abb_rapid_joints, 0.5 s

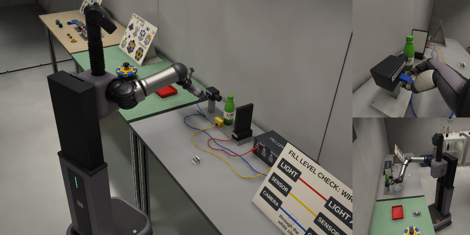R joints 105 22 47 81 65 90 7, 614 -221 128, 64 -27 -72, -36 -93 2, 10, tips 15 24 105, 13 57 107, 6 36 55, -9 35 48. Torso joints 789. Base. Camera -929 -1279 1176, 65 54 -54, 64 -77 1
MoveAbsJ [105.1,22.0,47.2,80.6,65.0,89.9,7.3], vmax, fine, tool0;
g_MoveTo 10.2;
Set_thumb [14.8,23.8,105.3];
Set_index [13.4,56.6,106.5];
Set_middle [5.6,36.5,55.0];
Set_ring [-8.6,35.4,48.4];
Set_torso [788.8];
Set_base [0.0,0.0,0.0];

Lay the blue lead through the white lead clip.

MoveAbsJ [105.1,22.0,47.2,80.5,65.1,90.0,7.3], vmax, fine, tool0;
g_MoveTo 58.9;
Set_thumb [13.0,-10.5,103.2];
Set_index [12.3,89.1,103.4];
Set_middle [5.1,36.9,62.8];
Set_ring [-8.6,34.0,55.7];
Set_base [-0.1,0.0,0.0];
